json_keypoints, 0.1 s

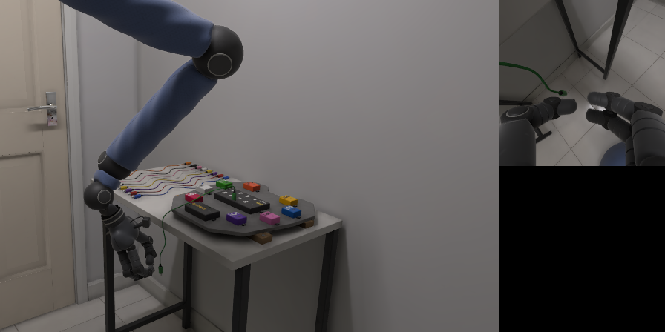R 479 -391 696, 34 -36 -87, -91 -35 -21, 14, tips 0 -19 159, 15 18 160, -15 17 160. Base. Camera -452 -1096 1335, 88 39 -27, 42 -91 6
{"arm": {"points": [438.5, -347.0, 800.2, 495.1, -384.5, 699.8, 463.8, -396.7, 692.6], "thumb": [0.0, -19.3, 158.5], "index": [15.2, 17.6, 160.0], "middle": [-15.2, 17.5, 160.1]}, "base": [0.0, 0.0, 0.000]}

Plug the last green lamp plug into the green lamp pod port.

{"arm": {"points": [437.3, -348.0, 786.0, 494.3, -384.1, 685.3, 463.0, -396.1, 677.8], "thumb": [0.0, -19.8, 157.9], "index": [15.2, 17.6, 160.1], "middle": [-15.2, 17.5, 159.8]}}
